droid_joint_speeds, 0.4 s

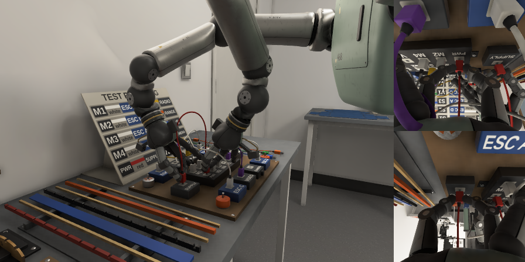R joints 96 -1 -127 60 -66 55 -108, 503 -8 64, -51 16 -84, -21 -98 -6, 10, tips 0 -15 145, 23 103 129, 0 13 144, -23 102 129. L joints 106 -10 -123 116 -58 -31 99, 438 -86 64, 50 -17 -85, 40 92 4, 10, tips 0 15 145, 23 -102 129, 0 -13 144, -23 -102 129. Torso joints 721. Base. Camera 311 599 317, 23 -95 -21, -97 -23 0

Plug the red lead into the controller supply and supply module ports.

[-0.03, -0.02, -0.02, -0.03, 0.01, -0.01, 0.01, 1.00, 0.000, 0.048, -0.033, 0.000, -0.019, 0.014, 0.000, -0.064, -0.049, 0.000, -0.020, 0.016, -0.04, 0.02, -0.03, -0.03, 0.04, -0.02, -0.05, 1.00, 0.000, -0.046, -0.030, 0.000, 0.021, 0.017, 0.000, 0.064, -0.047, 0.000, 0.017, 0.015, 0.000, 0.000, 0.000, 0.000]
